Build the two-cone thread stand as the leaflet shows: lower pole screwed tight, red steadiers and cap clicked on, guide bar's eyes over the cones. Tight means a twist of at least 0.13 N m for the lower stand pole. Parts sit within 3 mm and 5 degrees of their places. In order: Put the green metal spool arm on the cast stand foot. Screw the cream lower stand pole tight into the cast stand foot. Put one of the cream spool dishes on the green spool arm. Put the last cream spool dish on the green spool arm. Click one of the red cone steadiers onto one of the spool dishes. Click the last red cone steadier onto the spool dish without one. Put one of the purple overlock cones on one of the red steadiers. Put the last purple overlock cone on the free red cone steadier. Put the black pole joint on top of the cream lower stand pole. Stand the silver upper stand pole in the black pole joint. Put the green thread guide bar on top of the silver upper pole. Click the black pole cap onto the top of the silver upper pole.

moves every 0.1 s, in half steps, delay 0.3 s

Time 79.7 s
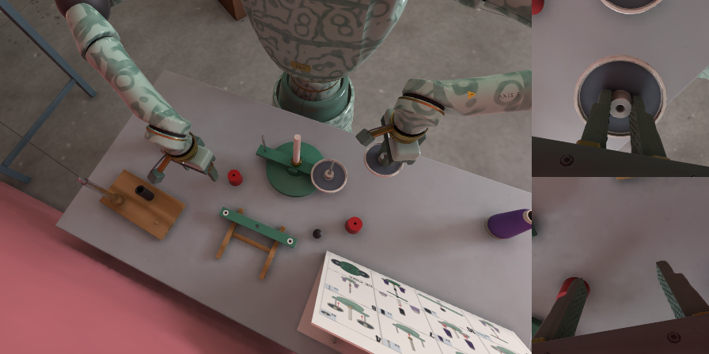C568 R443674324500600501409500542072e407591380 L558661324500600500499500600019e628588326

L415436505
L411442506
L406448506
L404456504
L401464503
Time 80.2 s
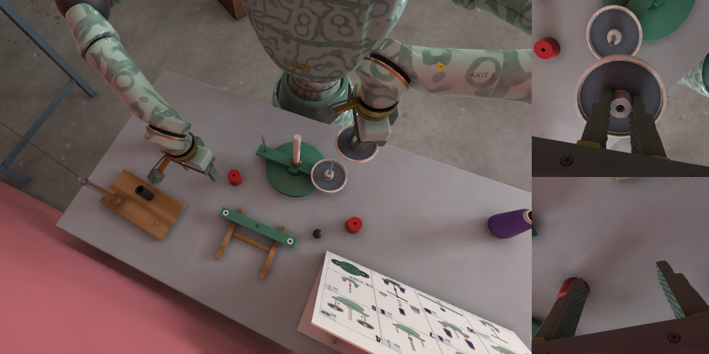C568 R443674324500600501409499542072e407591380 L537641325501600500499500600019e607575312

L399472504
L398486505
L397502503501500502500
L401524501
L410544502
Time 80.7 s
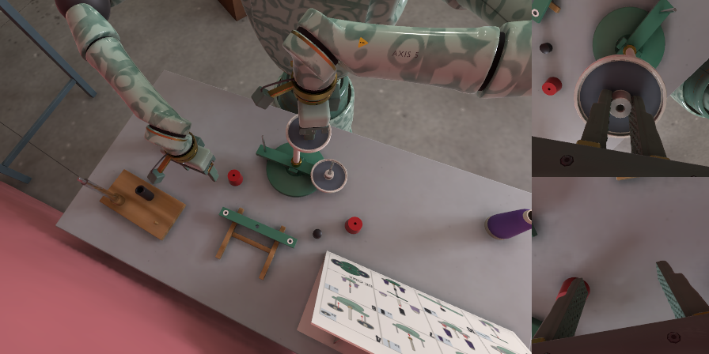C568 R443674324500600501409499542072e407591380 L513631326501600500499500600019e579565307

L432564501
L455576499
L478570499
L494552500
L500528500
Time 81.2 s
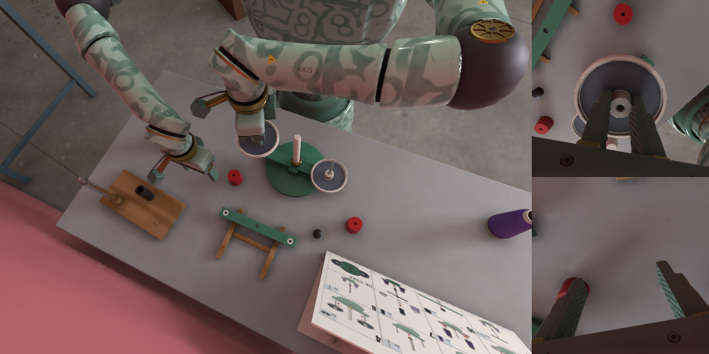C568 R443674324500600500409500542072e407591380 L485638327501600500499500600019e553570309

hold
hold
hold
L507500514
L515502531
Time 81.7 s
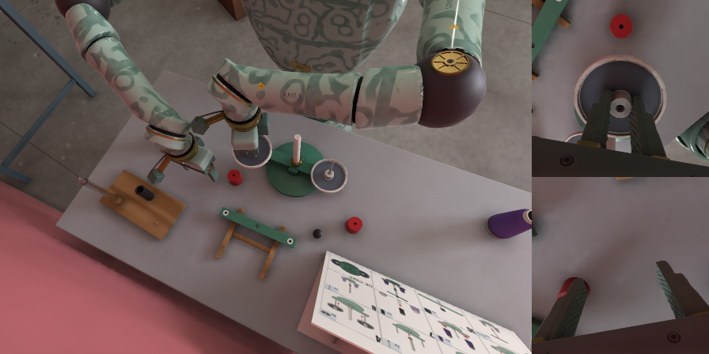C568 R443674324500600500409500542072e407591380 L482650327500600500499500600019e550578309

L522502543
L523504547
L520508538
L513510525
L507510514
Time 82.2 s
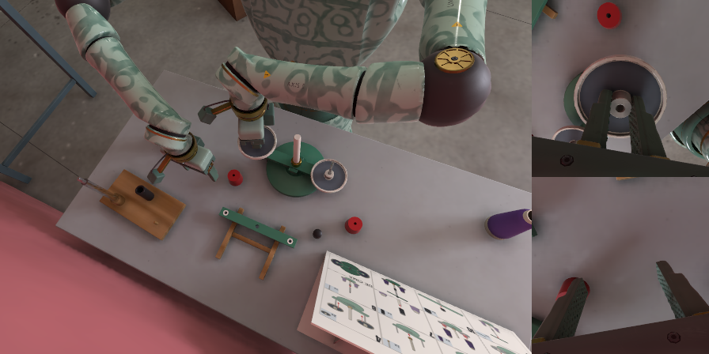C568 R443674324500600500409500542072e407591380 L485650334500600500499500600019e551577308

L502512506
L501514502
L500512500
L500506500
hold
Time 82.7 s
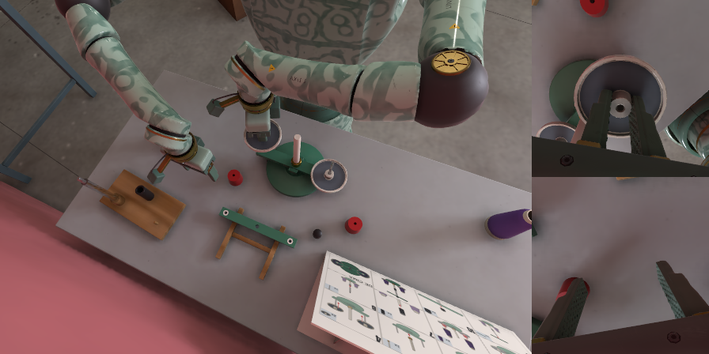C568 R443674324500600500409500542072e407591380 L488654338500600500499500600019e550578308

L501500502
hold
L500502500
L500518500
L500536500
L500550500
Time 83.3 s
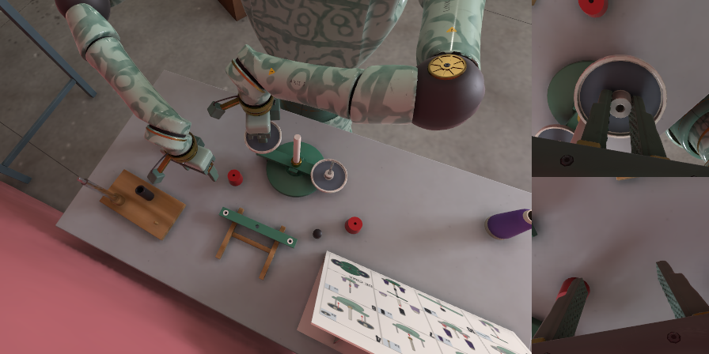C568 R443674324500600500409500542072e407591380 L488655338500600500499500600019e550580308

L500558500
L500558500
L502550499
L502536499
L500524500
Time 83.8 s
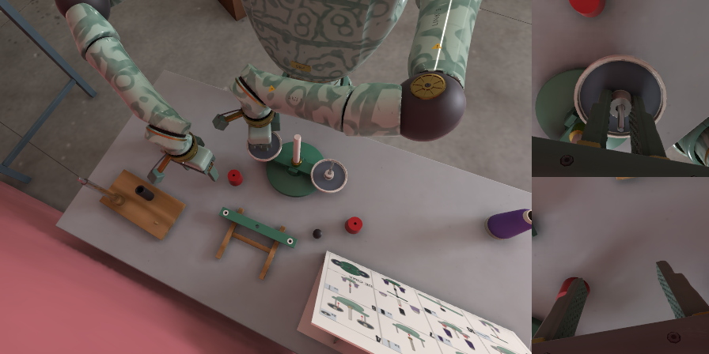C568 R443674324500600500409500542072e407591380 L488668338500600500499500600019e549587309

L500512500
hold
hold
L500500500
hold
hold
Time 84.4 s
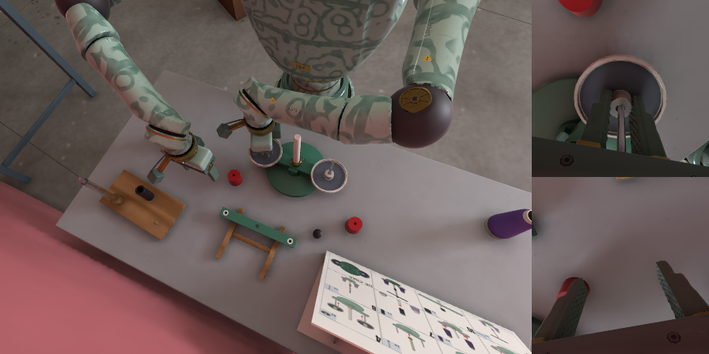C568 R443674324500600500409500542072e407591380 L488675339500600500499500600019e548594309

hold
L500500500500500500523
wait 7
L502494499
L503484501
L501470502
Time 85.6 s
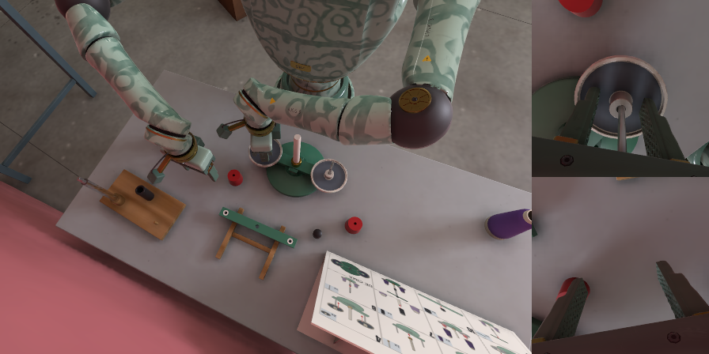C568 R443674324500600500409500542072e407591380 L488675338500600500499500600042e548594309

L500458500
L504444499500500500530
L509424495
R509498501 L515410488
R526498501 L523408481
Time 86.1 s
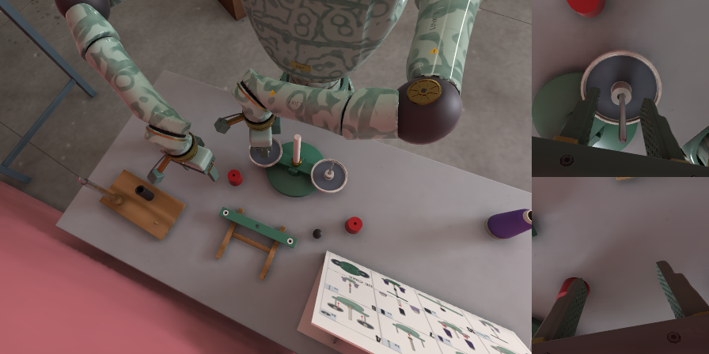C568 R443674324500600500409500542072e407591380 L488668338500600500499500600045e549590309

R549498502 L530410472
R570498501 L540416463
R577498500 L552428454
R566498502 L561444444
R546498503499500498500 L567460438
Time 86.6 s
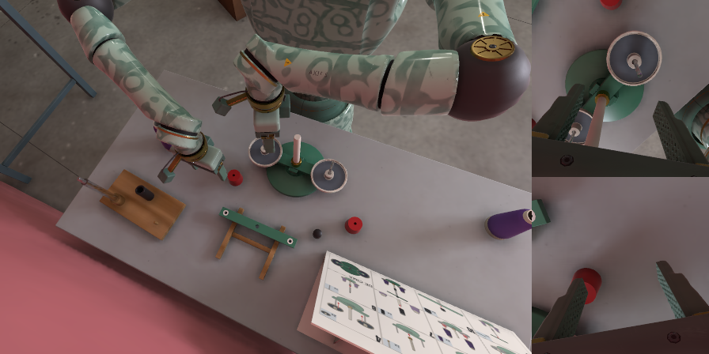C568 R449674324500600500409500542072e409590377 L492646334499600500499500600072e558573307

R522500501 L571478432
L573498430
L573514430
L571528432
L568540435
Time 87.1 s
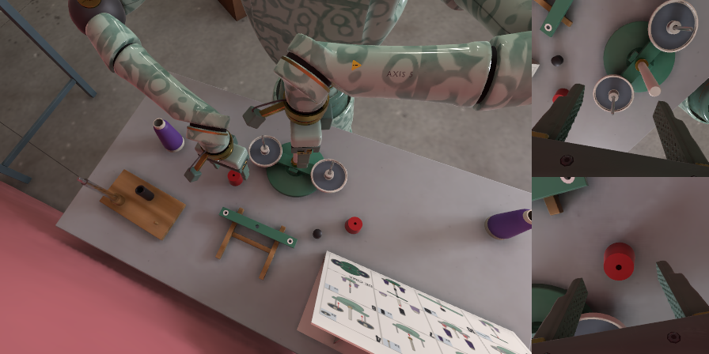C568 R463674324500600500409500542072e416590371 L511632316499600500499500600072e580567307

L564550441
L557562446
L551572452
L543578459
L535584466
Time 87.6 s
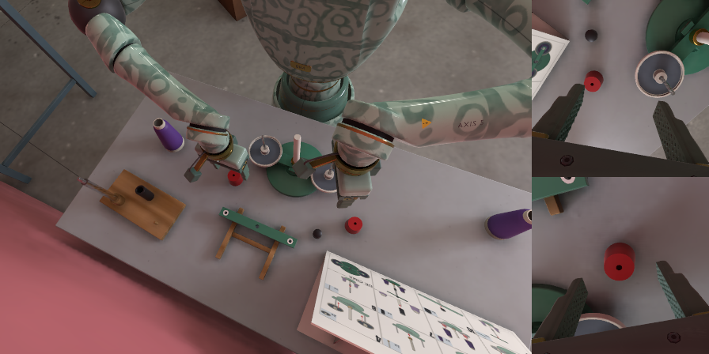C568 R463674324500600500409500542072e416591371 L528641300500600501499499600072e599576309

L524586477
L515580484
L507564491
L501544497
R501498502 L499520503
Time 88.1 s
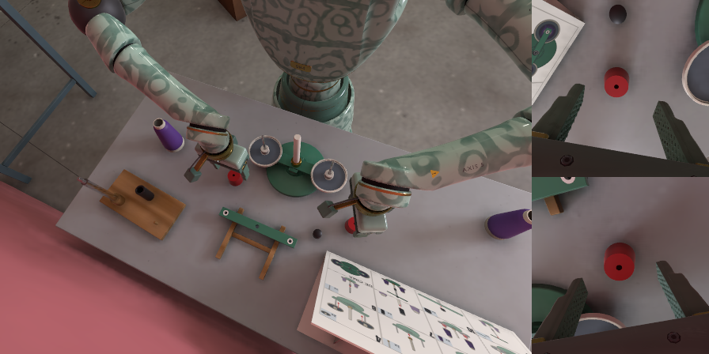C568 R463674324500600500409500542072e416591371 L539666289501600501499499600072e605589310

hold
hold
L500498500
R500504500
R499516498
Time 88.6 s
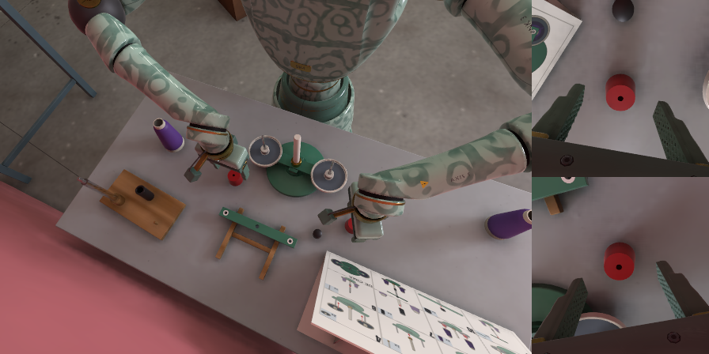C568 R463674324500600500409500542072e416590371 L540674288500600500499500600072e604594311

R499530498
R499540498
R501542497
R501534497
R500522500
hold
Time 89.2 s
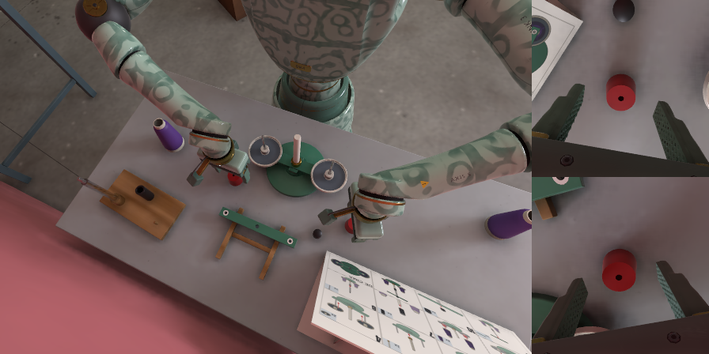C568 R463680323500600500409500542072e417595371 L540674288500600500499500600072e604594311

R501502502
hold
R501498502500500500460
R500498500500500500460
R500498500500500500460
